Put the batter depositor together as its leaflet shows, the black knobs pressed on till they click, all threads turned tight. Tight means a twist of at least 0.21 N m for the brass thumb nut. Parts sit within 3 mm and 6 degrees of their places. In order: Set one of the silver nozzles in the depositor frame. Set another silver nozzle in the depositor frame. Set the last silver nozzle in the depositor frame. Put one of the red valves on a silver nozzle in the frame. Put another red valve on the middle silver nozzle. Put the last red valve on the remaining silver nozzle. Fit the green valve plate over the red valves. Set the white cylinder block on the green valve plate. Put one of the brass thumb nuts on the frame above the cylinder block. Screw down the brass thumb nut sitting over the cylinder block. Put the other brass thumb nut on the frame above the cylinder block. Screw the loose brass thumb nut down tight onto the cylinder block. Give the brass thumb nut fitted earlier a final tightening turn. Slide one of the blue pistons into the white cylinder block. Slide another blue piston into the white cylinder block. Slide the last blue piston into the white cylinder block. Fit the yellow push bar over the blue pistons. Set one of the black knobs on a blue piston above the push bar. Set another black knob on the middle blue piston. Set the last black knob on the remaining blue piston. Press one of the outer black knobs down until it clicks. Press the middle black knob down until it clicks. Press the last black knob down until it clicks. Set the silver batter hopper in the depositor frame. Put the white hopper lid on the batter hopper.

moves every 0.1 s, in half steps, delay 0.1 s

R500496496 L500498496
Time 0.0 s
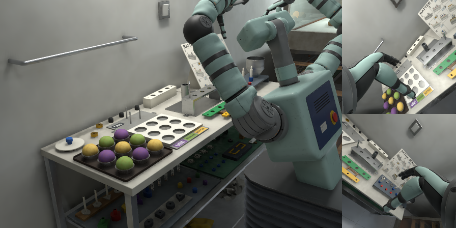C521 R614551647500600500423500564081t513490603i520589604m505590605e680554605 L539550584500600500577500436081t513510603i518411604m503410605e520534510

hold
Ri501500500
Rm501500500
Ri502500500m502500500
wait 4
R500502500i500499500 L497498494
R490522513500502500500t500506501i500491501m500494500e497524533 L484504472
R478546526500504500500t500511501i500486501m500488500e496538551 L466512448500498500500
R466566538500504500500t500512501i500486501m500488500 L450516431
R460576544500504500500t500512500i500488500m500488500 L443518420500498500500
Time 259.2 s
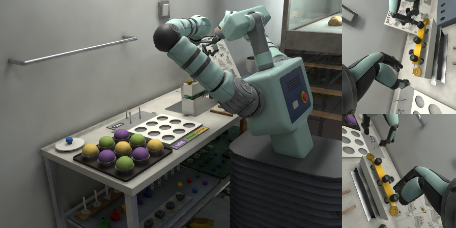C521 R540588649501600500401501517000t518537568i515540604m505536563e612575694 L515586618485599495530499405034t513484604i520437605m506437605e497542533

R432510428499478502500e399522476 L447486404502476497500e481536407
R443508440499482502500e415524474 L448488403502476497500
R455508455499486502500 L447488404500476496500
R476504475501492503500 L449488405500476496500
L449488405502476497500e508550417
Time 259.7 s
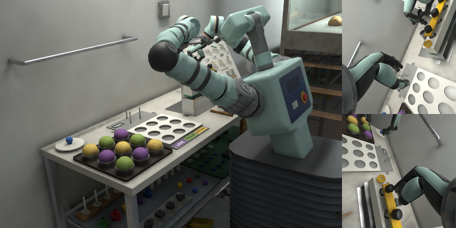C521 R524591633501600500400501500000t518537568i515540604m505536563e588579688 L500583591490599495550501413034t513484604i520437605m506437605e494552505

L449486405502476497500
L447488404502476497500
L447488404502476497500
L446488406500476496500
L446488406499476497500
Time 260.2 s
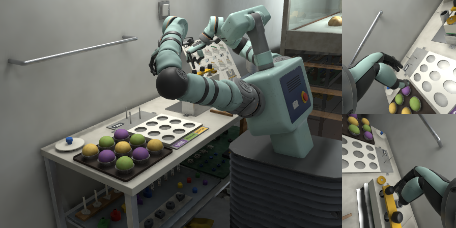C521 R524591633500600500400500499000t518537568i515540604m505536563e587579687 L485581565495600498568501426034t513484604i520437605m505437605e500566483

L449486405501476498500
L450486408502478497500
L452488412502478497500e522532474
L459490424499480497500e514526483
L468492442498484499500
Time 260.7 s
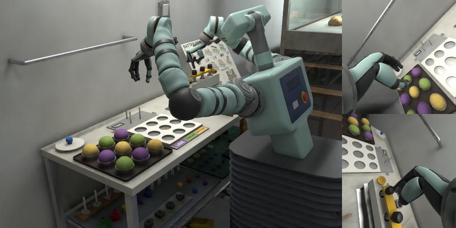C521 R524591633500600500400500499000t518537568i515540604m505536563e587579687 L471578540500600500582500442034t513484604i520437605m505437605e508577470

L483492468
hold
hold
hold
hold
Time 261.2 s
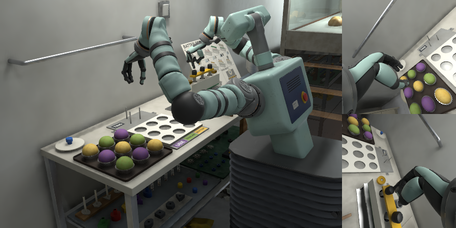C521 R524591633500600500400500499000t518537568i515540604m505536563e587579687 L468578534500600499584499446034t513484604i520437605m505437605e510579468

hold
L505496503
hold
hold
L504496500
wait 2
R503502499
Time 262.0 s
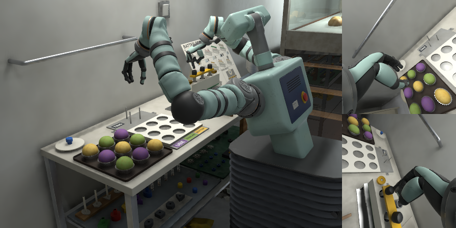C521 R524591633500600500400500499000t518537568i515540604m505536563e587579687 L468578535500600499584500447034t513484604i520437605m505437605e510579469

R502510501
R499514502
R496514502
R493518503
R493522503i500502501
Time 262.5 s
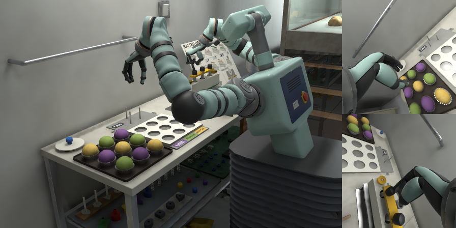C521 R523593633499600500400499499000t518537568i515537604m505536563e587581688 L468578534500600499584500447034t513484604i520437605m505437605e510579469

R496522502i499505502
hold
Ri498509503
Ri498510504
R503518502i498512504
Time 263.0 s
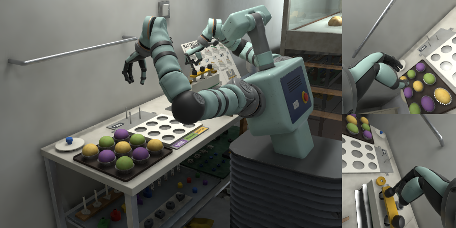C521 R522594633499600500400499499000t518536568i516533602m505536563e586582687 L468578534500600499584499446034t513484604i520437605m505437605e510579469

R511504502i498512504
R519486503
R526476512i498512504
R530472524i499504501
R537480535i500497499e537504517
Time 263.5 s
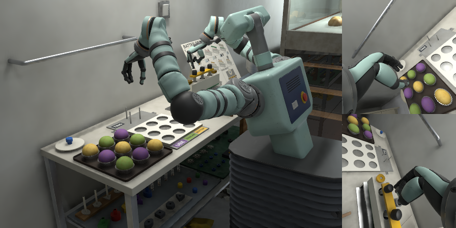C521 R525591635500600500400500499000t518537568i514546606m505536563e589579688 L467578535500600499584499447034t513484604i520437605m505437605e509579469

R541496543i501494498e545518522
R537504543i501496499e545522522
R528506537i501497499
R518502521i500499500
R508498505
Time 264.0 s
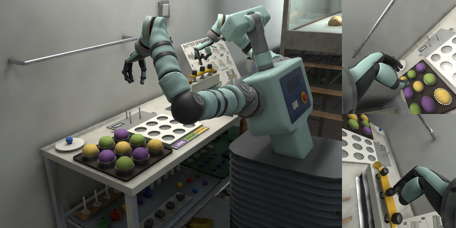C521 R534591646499600500400499499000t518537568i515541605m505536563e601582694 L468578535500600499584500447034t513484604i520437605m505437605e510580469

hold
hold
hold
hold
hold
R503506502
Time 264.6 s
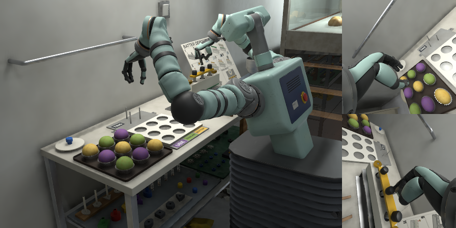C521 R534591646500600500400500499000t518537568i514541605m505536563e602582694 L468578535500600499584500447034t513484604i520437605m505437605e510579469

R505514503
R501516503
R494518501
R492522502
R492526505
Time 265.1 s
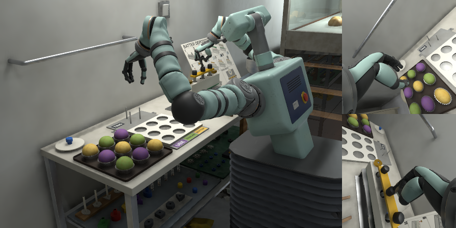C521 R533593646499600500400499499000t518537567i515536603m505536563e602584694 L468578534500600499584500447034t513484604i520437605m505437605e510579469

hold
R501522503i498508503
Ri498510504
Ri498511504
Ri498512505
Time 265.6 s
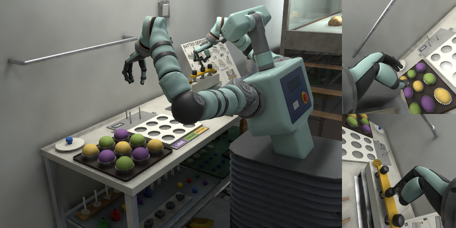C521 R532594646499600500400499500000t518537568i516532601m505536563e601585694 L468578534500600499584500446034t513484604i520437605m505437605e509579469

R501524503i498514505
R498530503i497516505
Ri497516506
Ri497519507
Ri496522508
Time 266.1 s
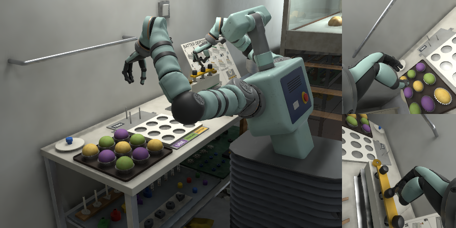C521 R532594646499600500400499500000t518537568i517529599m505536563e601586694 L468578534500600499584500447034t513484604i520437605m505437605e509579469

Ri496524508
R504522500i495526508
R514502500i495527508
R525482502i495527508
R527474513500508500500
R529472526500520500500i500501501
